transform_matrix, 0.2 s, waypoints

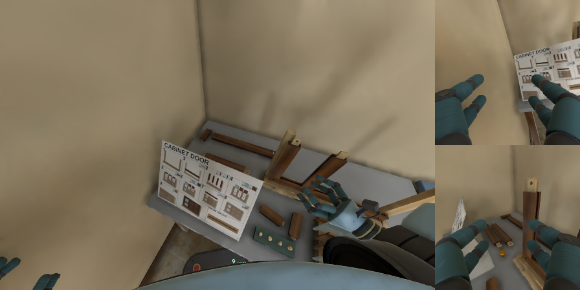R 271 -339 1020, 89 44 -9, 44 -90 -7, 60, tips 19 -38 131, 19 38 131, -19 38 131, -19 -38 131. L 173 364 1085, 91 -42 -8, -42 -85 -31, 69, tips 19 43 131, 19 -42 131, -19 -42 131, -19 42 131. Base. Camera 127 -11 1467, 63 -10 -77, -16 -99 0
right matrix: 0.114 0.439 0.891 0.271 -0.018 -0.896 0.443 -0.339 0.993 -0.067 -0.095 1.020; gripper: 0.060; thumb: 0.019 -0.038 0.131; index: 0.019 0.038 0.131; middle: -0.019 0.038 0.131; ring: -0.019 -0.038 0.131
left matrix: -0.059 -0.419 0.906 0.173 -0.313 -0.854 -0.416 0.364 0.948 -0.308 -0.081 1.085; gripper: 0.069; thumb: 0.019 0.043 0.131; index: 0.019 -0.042 0.131; middle: -0.019 -0.042 0.131; ring: -0.019 0.042 0.131
base: 0.000 0.000 0.000

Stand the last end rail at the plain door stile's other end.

right matrix: 0.114 0.439 0.891 0.271 -0.019 -0.896 0.444 -0.340 0.993 -0.067 -0.094 1.020; thumb: 0.019 -0.039 0.131; middle: -0.019 0.039 0.131; ring: -0.019 -0.039 0.131
left matrix: -0.059 -0.419 0.906 0.173 -0.314 -0.854 -0.415 0.363 0.947 -0.309 -0.081 1.085
base: 0.004 -0.009 -0.088
